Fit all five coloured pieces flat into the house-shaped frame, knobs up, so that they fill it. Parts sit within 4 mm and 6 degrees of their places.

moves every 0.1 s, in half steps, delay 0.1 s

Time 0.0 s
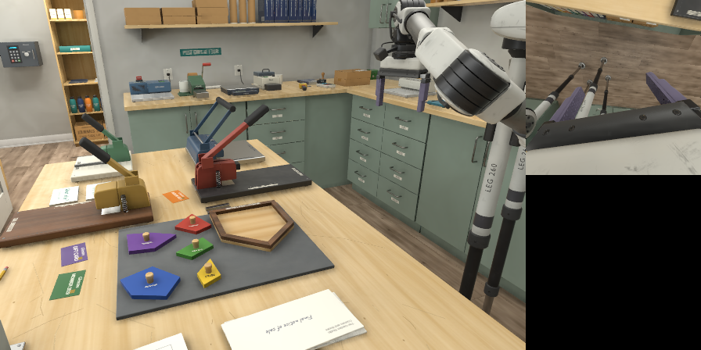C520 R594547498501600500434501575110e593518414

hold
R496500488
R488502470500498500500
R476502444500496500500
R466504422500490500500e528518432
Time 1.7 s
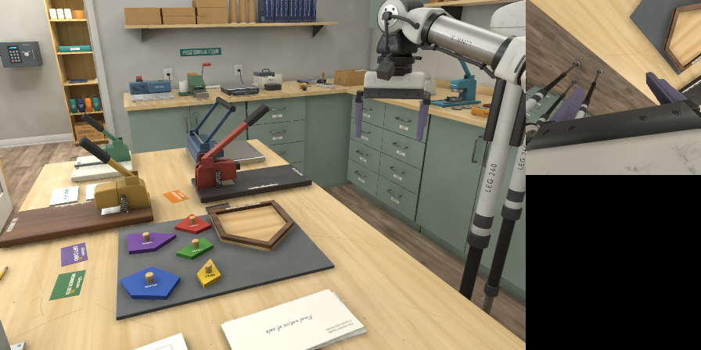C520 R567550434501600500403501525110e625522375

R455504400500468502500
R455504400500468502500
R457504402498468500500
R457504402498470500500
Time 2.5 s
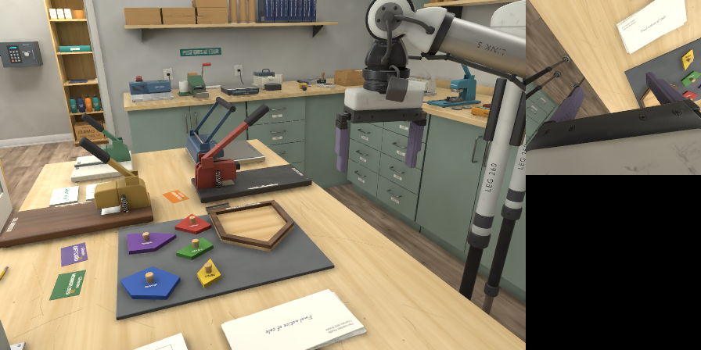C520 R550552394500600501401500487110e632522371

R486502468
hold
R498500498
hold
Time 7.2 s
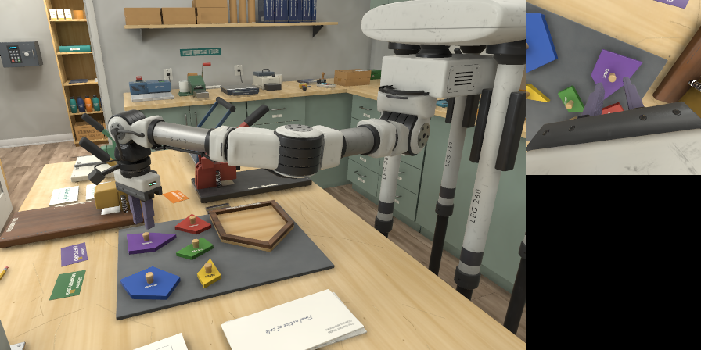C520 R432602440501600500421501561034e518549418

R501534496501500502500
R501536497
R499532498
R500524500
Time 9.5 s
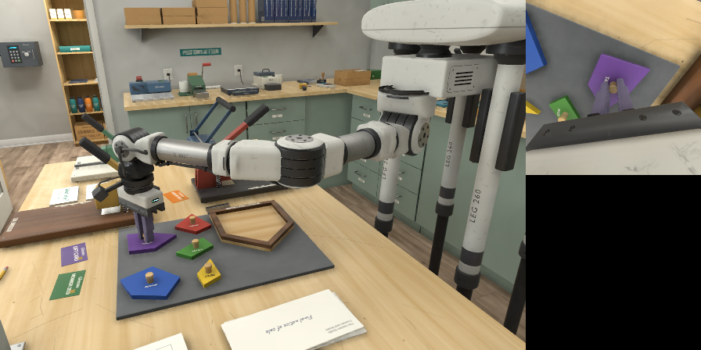C520 R433611440500600500421500561014e519554416

R509460501
R533448506500496500500
R561454512500490500500
R583470518500480500500
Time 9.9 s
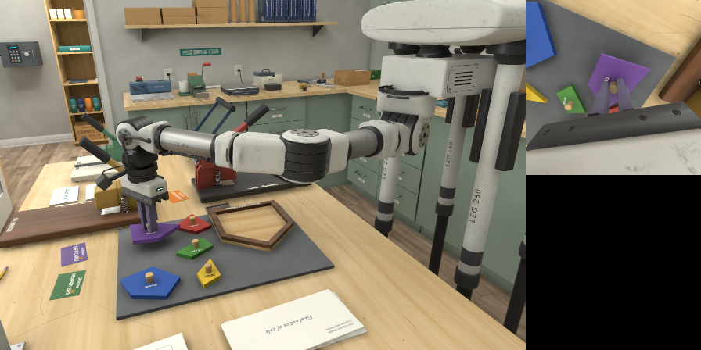C520 R437603441499600500420500560014e521551414

R599488521500468500500
R603498522501460497500
R605500522501456497500e562504451
R606500523502454499500
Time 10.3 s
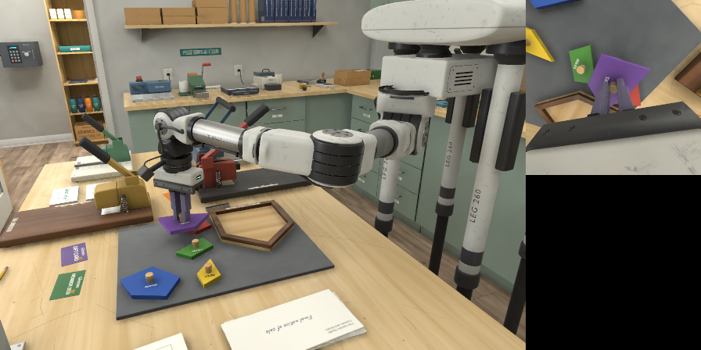C520 R456601445499600499408500540014e534548403

R606500523502454499500
R606500523501454497500
R604500524501454497500
R603500522502454499500
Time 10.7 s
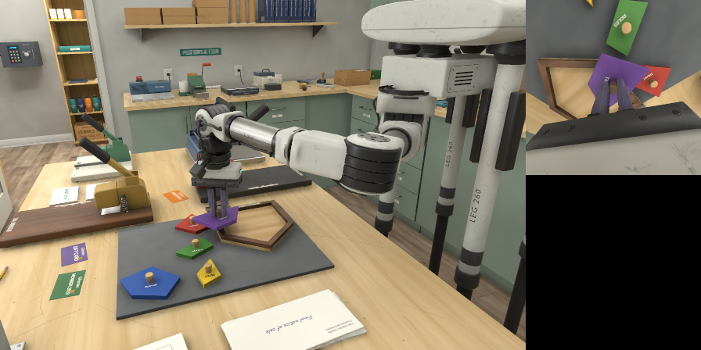C520 R478601450499600500400499508014e546548394

R603502522502456499500
R601504521501466497500
R590510520499478498500
R563518514
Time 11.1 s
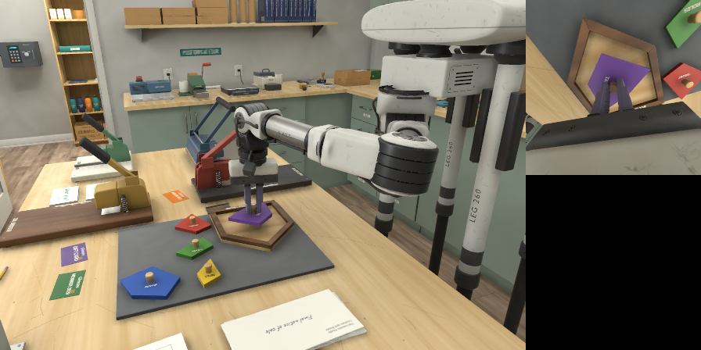C520 R499601455500600500402500482014e558546389

R537524510e517516493
R516518503502498499500e508516498
Re504508499
hold
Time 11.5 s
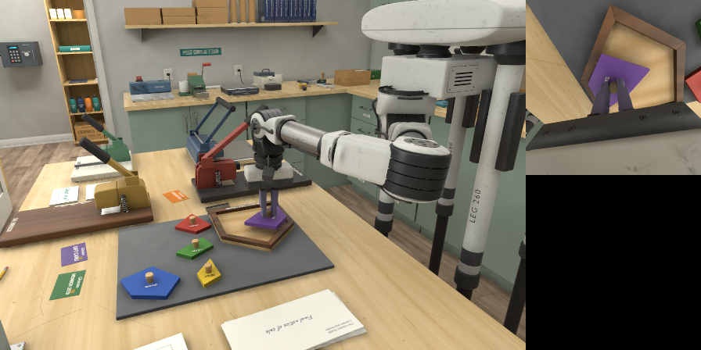C520 R506605456500600500402500478014e563548387

hold
R501502502
R501504502501502497500
R501508502
R501510502
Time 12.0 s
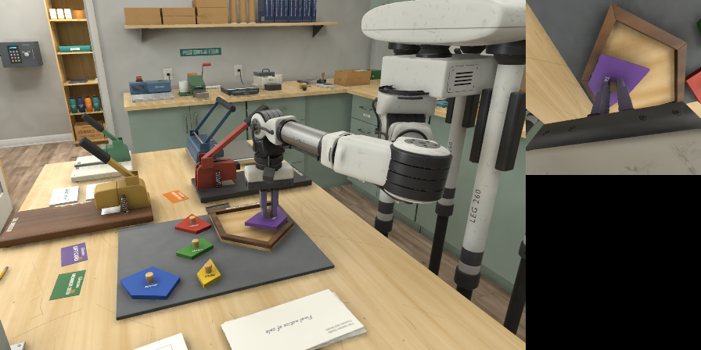C520 R506605457500600500402500479014e563549387

R503512501
R504514501
R504516501
R502512499
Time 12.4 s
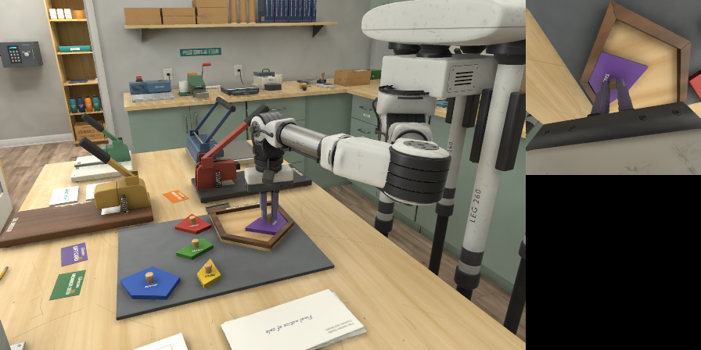C520 R506607457501600501402501479014e563550387

hold
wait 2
R500500500500500500520
hold
hold
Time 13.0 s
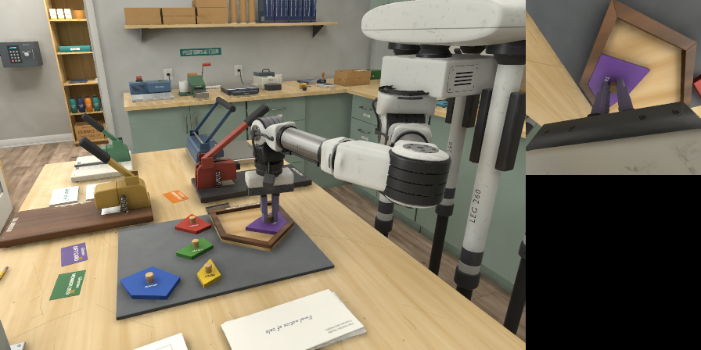C520 R506609457501600501402501479014e563551387

hold
hold
hold
hold
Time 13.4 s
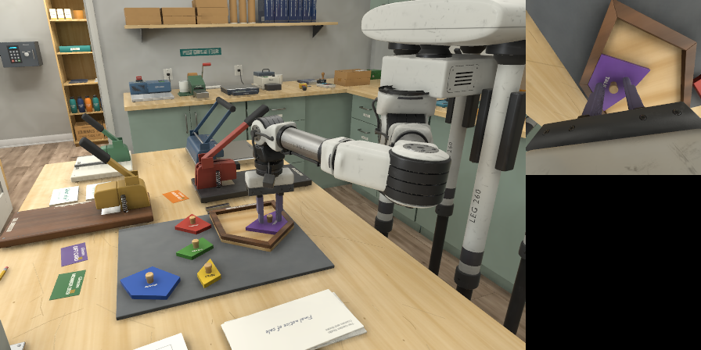C520 R506609457501600501402501479034e563551387

hold
R500478500
R499454496
R483440474500510500500
R465444448500522500500
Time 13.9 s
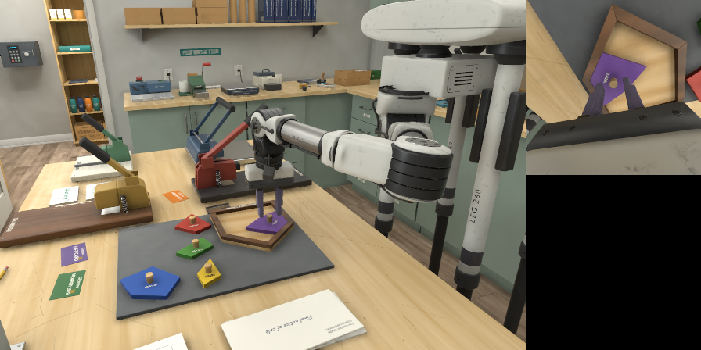C520 R506603456500600501402501480034e563548387

R447466424500536500500
R439488412500546500500
R435500405500552500500
R434500403498554501500
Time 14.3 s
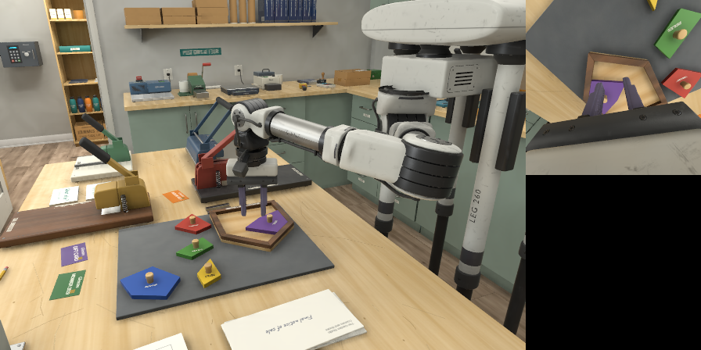C520 R495597440501600501400501507034e566547387

R434500403498554501500
R435502405498552501500
R436510409498546501500
R440518416498538501500
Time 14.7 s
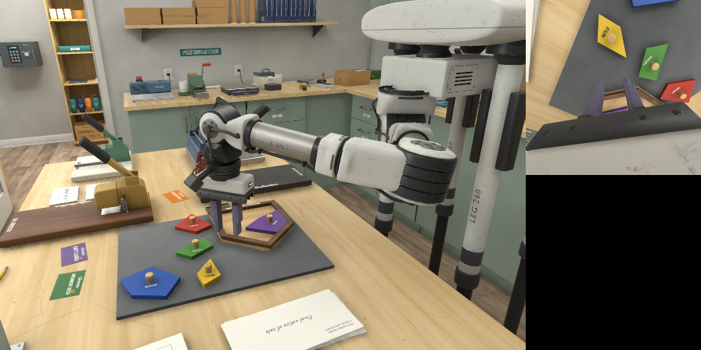C520 R482597420501600501410500543034e565549387

R454524435498524501500
R470522457498512501500
R485514478
hold
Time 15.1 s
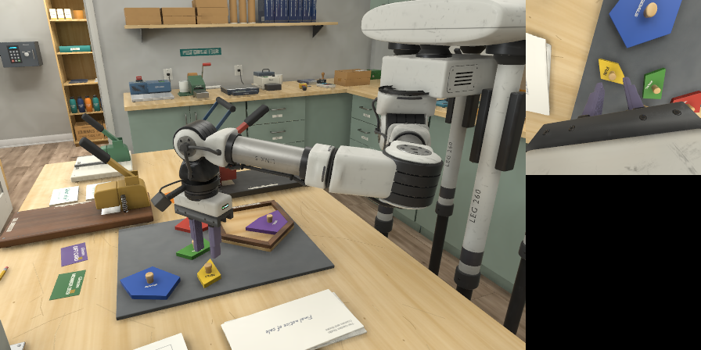C520 R474601408501600501417501556034e560551388

hold
hold
R501512502
R503524501
R503536501e503528497
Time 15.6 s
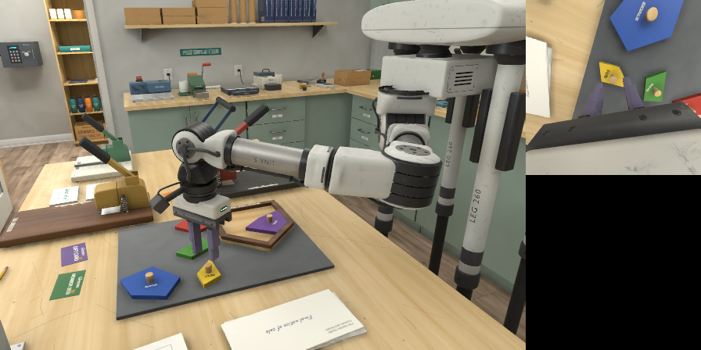C520 R474602408501600500417501556034e560552388

R502538499e503528497
R500534500
R499526498
R500512500
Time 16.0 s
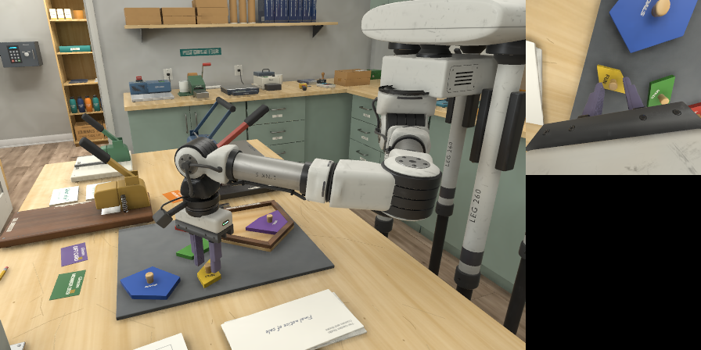C520 R474609408501600500417501556034e561557388

hold
hold
R500500500501500502466
hold
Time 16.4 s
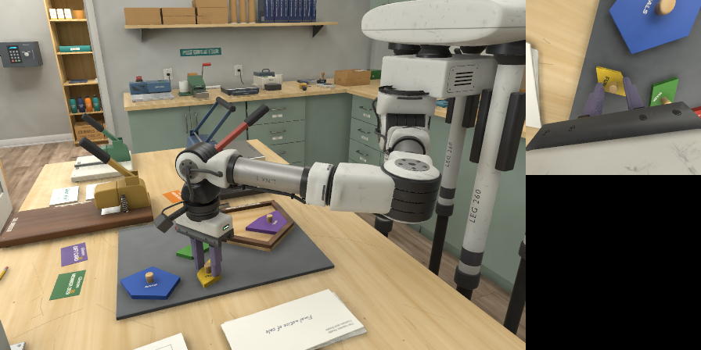C520 R474611408501600500417501556034e561557388

hold
hold
hold
hold
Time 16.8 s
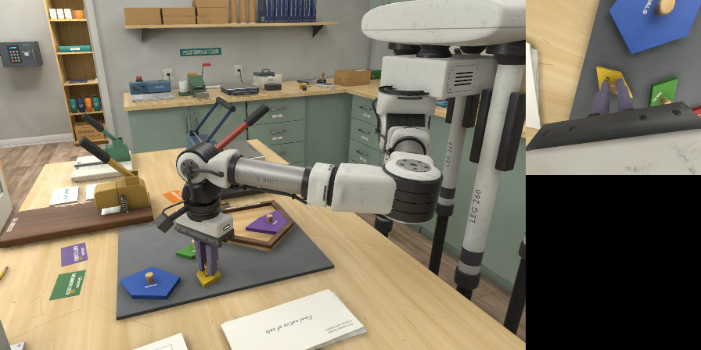C520 R474611408500600500417500556014e561557388

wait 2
R501482502
R501466510
R509456535500492500500
R515462562499482498500
R521476581500462500500
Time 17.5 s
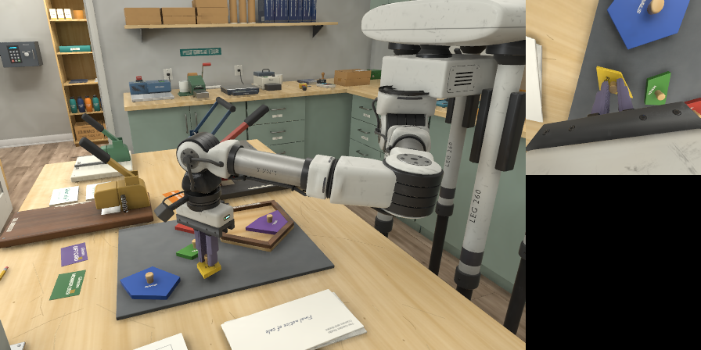C520 R475605411500600500416500554014e561555388

R522492591500444500500
R524500597502434499500
R524502597502434499500
R524502591502442499500
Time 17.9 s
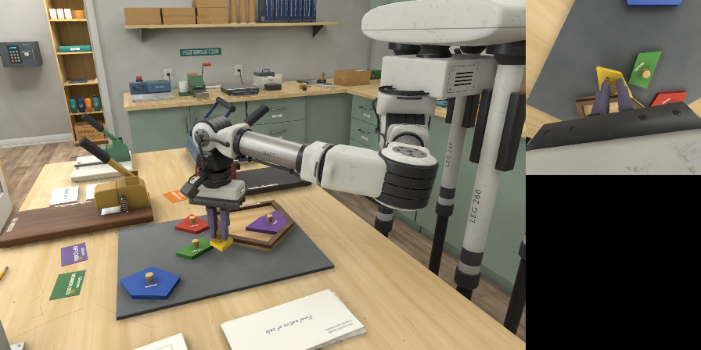C520 R479602429500600500403500522014e558552389

R522504583500456500500
R515508562500476500500
R510512539
R505508517502498499500
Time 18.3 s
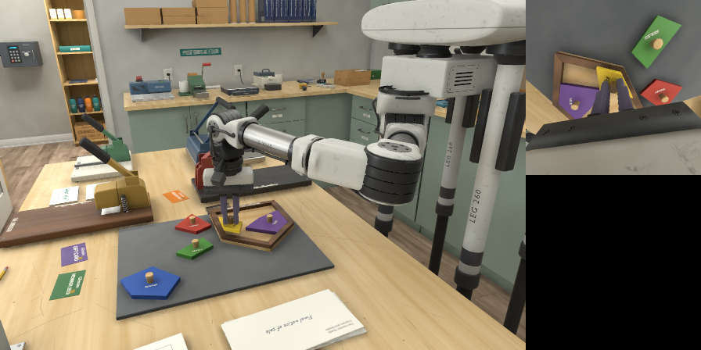C520 R483603446500600499400500491014e553551391

R502504506
hold
hold
R500504500e498512501
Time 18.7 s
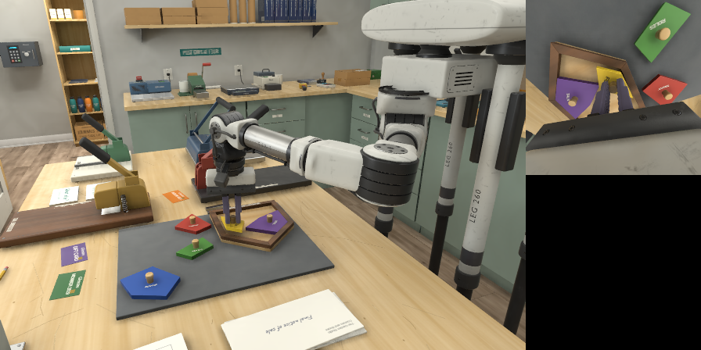C520 R484605448501600500401501490014e552552391

R500508500e503512497
R500512500
R499512498
R497512499
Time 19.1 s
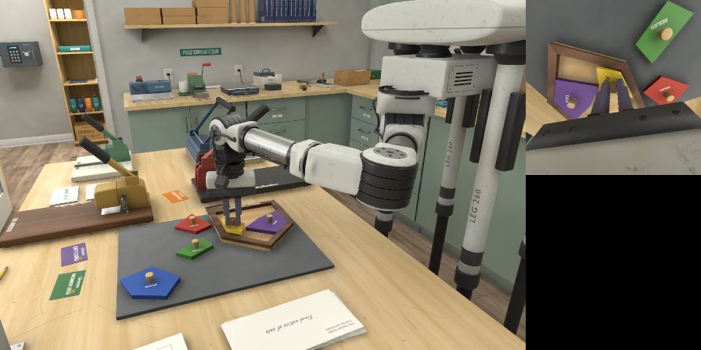C520 R484606448501600500401501490014e552553391

R497512499
R497510499
R499508498
hold
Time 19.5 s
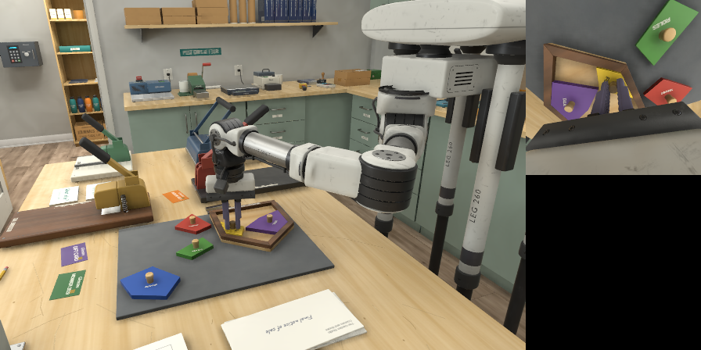C520 R483608448501600500401501490014e552554391

hold
hold
R498500501501500502520
hold
hold
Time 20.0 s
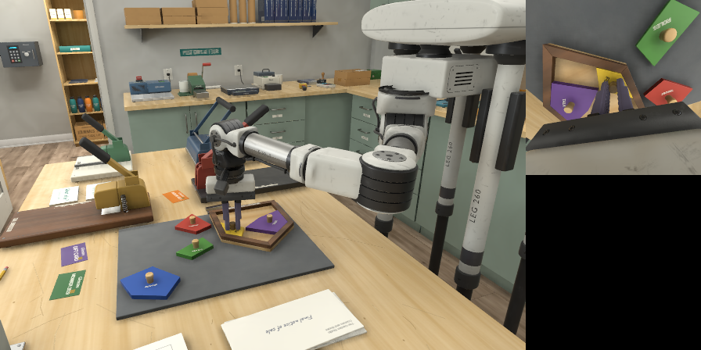C520 R483609448500600500401500490015e553555391

hold
hold
hold
R502484499
R499464498
